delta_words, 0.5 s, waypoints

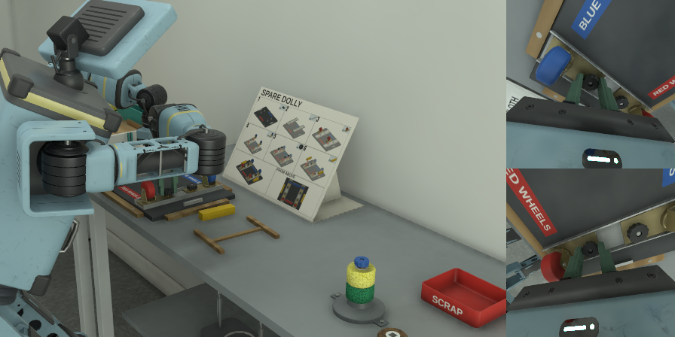R -235 763 1881, 0 100 -1, 88 1 47, 28. L -297 766 2097, 0 100 0, -46 0 -89, 28. Base. Camera 809, 0 35 94, 100 0 0

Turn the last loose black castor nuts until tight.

R away 2 cw 65 tipright 1 close 27 L left 1 cw 64 close 28 B500500500
